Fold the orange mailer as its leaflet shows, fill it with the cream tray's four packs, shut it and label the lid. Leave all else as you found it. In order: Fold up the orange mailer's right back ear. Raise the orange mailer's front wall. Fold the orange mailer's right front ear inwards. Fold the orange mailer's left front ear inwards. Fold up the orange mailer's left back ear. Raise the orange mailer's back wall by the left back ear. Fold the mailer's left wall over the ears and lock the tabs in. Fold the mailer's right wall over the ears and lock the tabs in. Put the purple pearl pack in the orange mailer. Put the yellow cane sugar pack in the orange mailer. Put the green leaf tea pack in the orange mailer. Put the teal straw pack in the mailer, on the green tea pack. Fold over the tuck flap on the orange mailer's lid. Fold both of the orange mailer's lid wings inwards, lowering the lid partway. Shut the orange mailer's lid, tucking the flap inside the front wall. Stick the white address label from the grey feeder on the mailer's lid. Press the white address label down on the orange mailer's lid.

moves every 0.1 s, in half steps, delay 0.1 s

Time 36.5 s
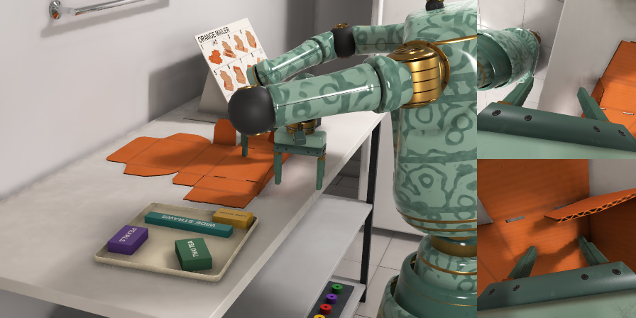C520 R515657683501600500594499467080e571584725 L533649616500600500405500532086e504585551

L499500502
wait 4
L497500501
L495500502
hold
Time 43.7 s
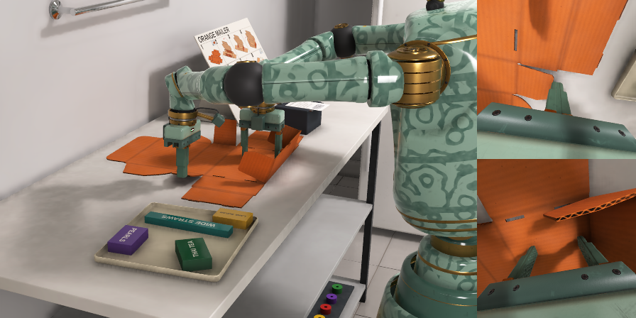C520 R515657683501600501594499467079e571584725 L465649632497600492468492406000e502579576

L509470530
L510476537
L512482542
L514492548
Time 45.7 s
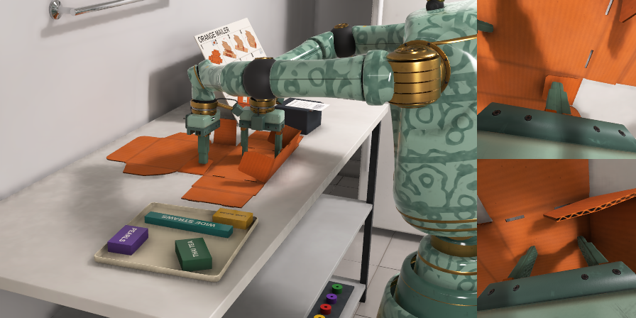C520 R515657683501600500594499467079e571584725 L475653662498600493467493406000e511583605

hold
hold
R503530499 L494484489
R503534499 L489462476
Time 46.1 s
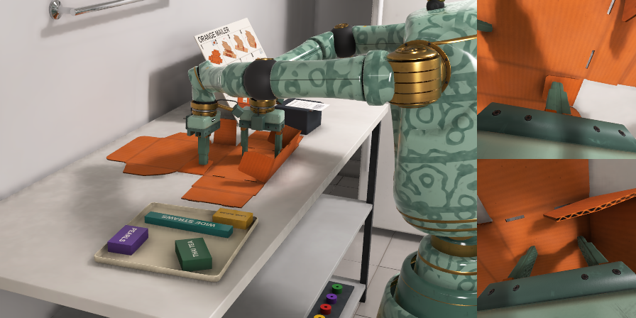C520 R515657683501600500594499467079e571584725 L475653662497600493467493406000e512584605

L484452462e474462454
L482454455e476462450
L479460447e478468445
L477464447501500498516
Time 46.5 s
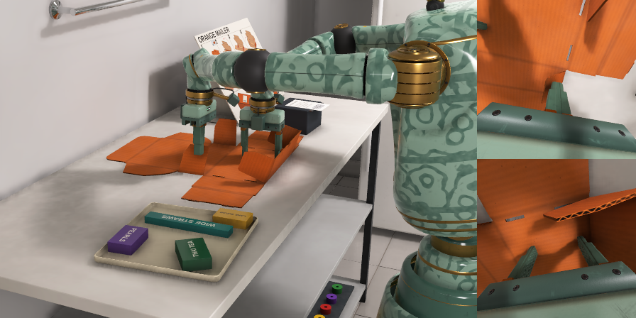C520 R515657683501600500594499467079e571585725 L472643654497600494467493406000e507577596

L479462469503500497500
L480460500506500496525
L482490521506500496500
L486526527508500497493
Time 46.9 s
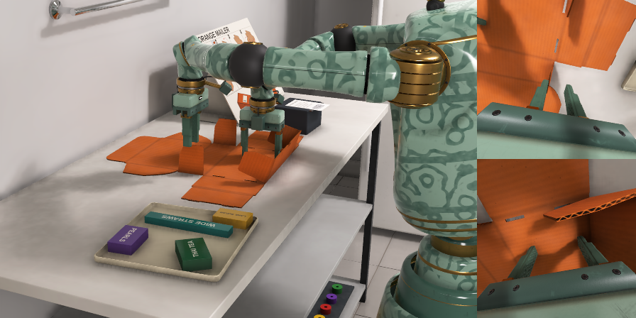C520 R515657683501600500594499467079e571584725 L468635649499600497467497406033e504572588

L490556518505500498500
L494562508503500499474
L498542504
L499518502
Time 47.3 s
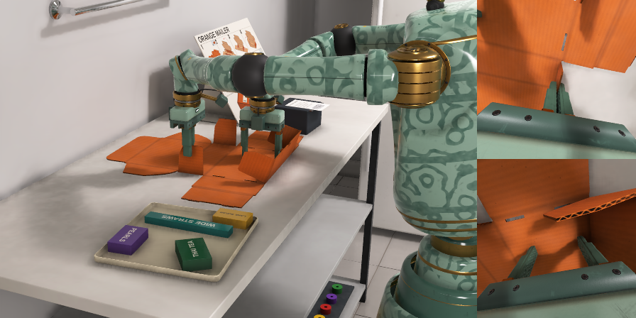C520 R515657683501600500594499467079e571584725 L467644652500600500467500406003e506578593

R501534498499500502500
hold
hold
hold
L504512500
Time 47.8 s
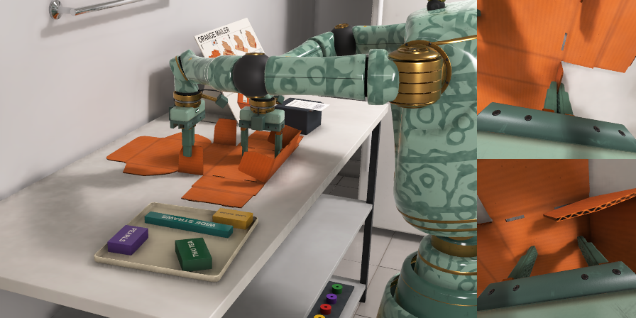C520 R515657683501600500594499467079e570585724 L467644652500600500467500406002e506579593

L512508498
L524502495
L534498491
L543498490
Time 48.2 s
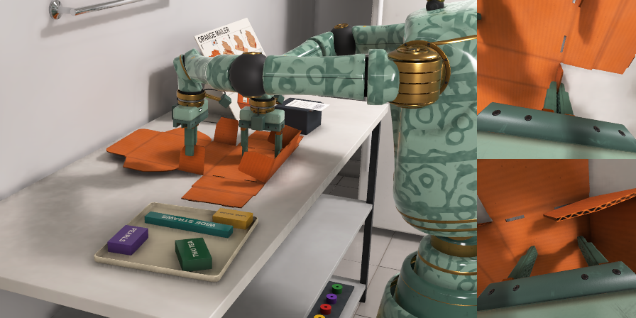C520 R515657683501600500594499467079e571584725 L469643651498600501467500406003e505578590

L549498488499500493500
L551504487
L551508487
L549514488
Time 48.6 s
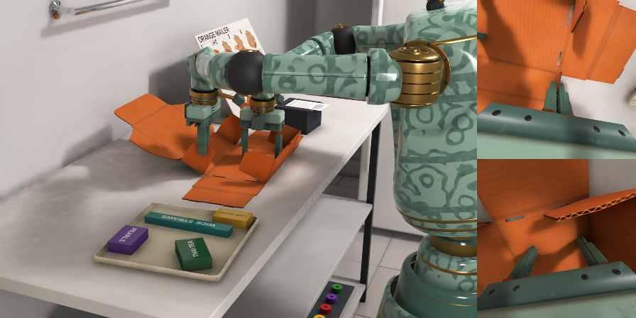C520 R515657683501600500595499467079e571584725 L477642648497600500468499405003e503575582

L543520490500500496500
L536524492505500513500e496496470
L529528493511502529500
L525528493514502534500
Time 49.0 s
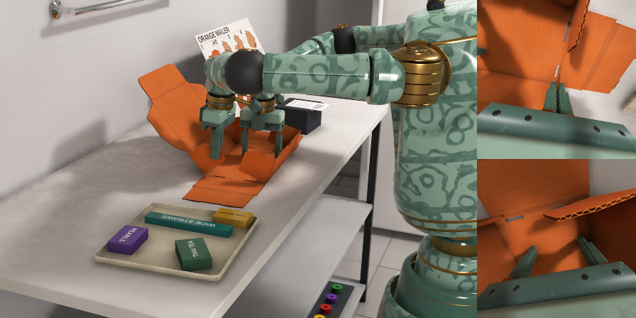C520 R515657683501600500595499467079e570585725 L484644646488599503468499405003e502573576

L519528495513502532500
L514528497510502526500
L512528498508502521500
L509526500506502511500
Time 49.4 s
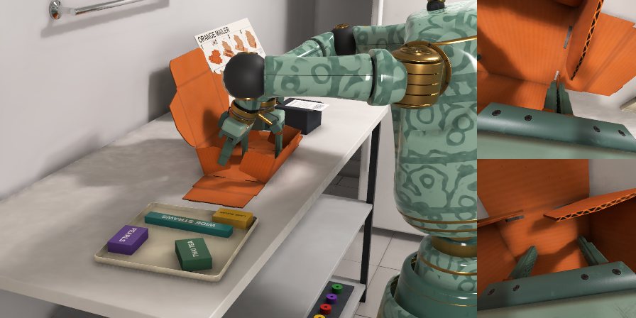C520 R515657683501600500595499467079e570585725 L488647644463592512468499405003e501574570

L504526500
hold
hold
L498516504
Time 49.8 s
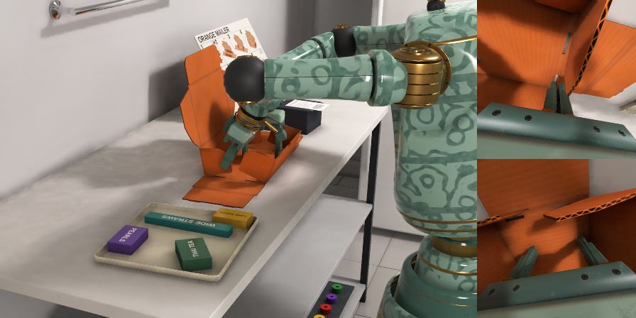C520 R515657683501600500595499467079e570585725 L489649644458590514468500405003e501576570

hold
R502528501
R503496499
R503456499
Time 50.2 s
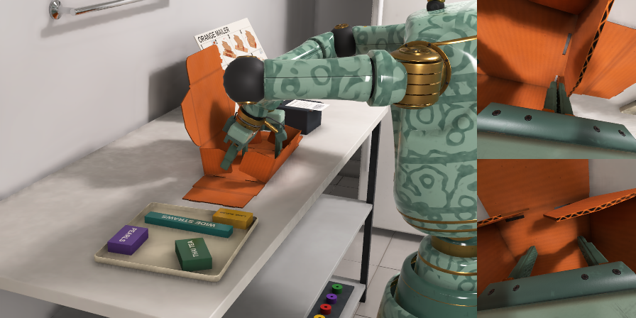C520 R515657682501600500595499467079e570585725 L489649644459590514468500405003e501576570

R500418500
R502406501499500502505
R506414516
R511430535500500500514
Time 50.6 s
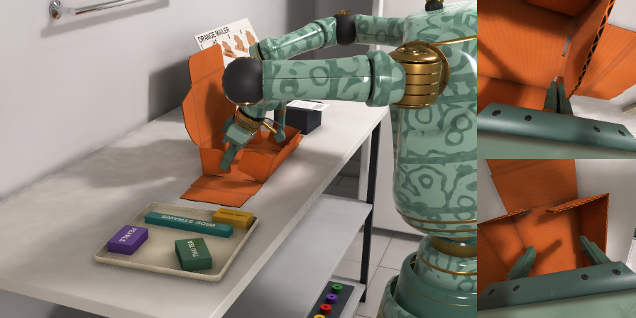C520 R516640683500600500594500467085e571576727 L489649645459590514467500406002e501576570

R523460569
R529488589
R521502563
R508504523
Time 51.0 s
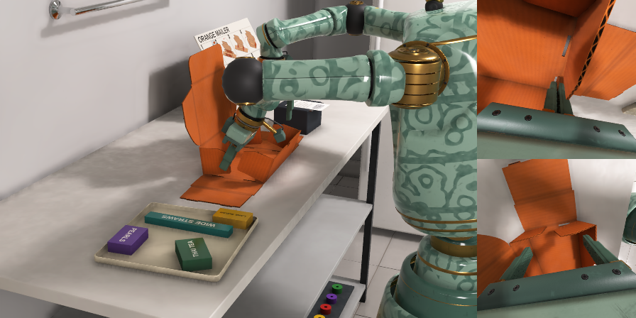C520 R521633698499600500594500467099e580570736 L489650645459590514467500406002e501576570

R499502502501502498500
Re497492497
hold
hold
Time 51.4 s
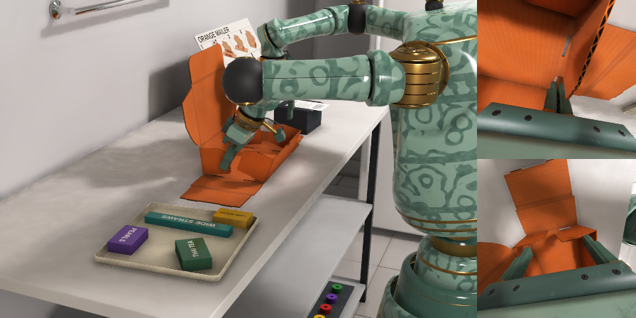C520 R521633699500600500594500466099e582570737 L489650645459590514467500406002e501576570

hold
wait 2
R503502499
hold
hold
